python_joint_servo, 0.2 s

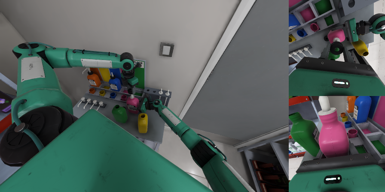R joints 43 -14 -75 51 -66 42 -86, 456 374 88, -27 91 -30, 96 28 -1, 62. L joints 98 74 -107 123 87 -81 35, 457 369 254, 0 -1 -100, -24 -97 1, 43. Torso joints 711. Base. Camera 120 46 738, 54 35 -76, 55 -84 0
right.servo_j([0.754, -0.240, -1.314, 0.893, -1.152, 0.736, -1.496])
right.gripper.move(0.062)
left.servo_j([1.715, 1.293, -1.870, 2.145, 1.520, -1.412, 0.607])
left.gripper.move(0.043)
torso.move(0.711)
base.move(0.000, 0.000, 0.000)

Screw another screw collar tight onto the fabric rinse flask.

right.gripper.move(0.057)
left.servo_j([1.705, 1.293, -1.875, 2.149, 1.499, -1.399, 0.633])
left.gripper.move(0.040)
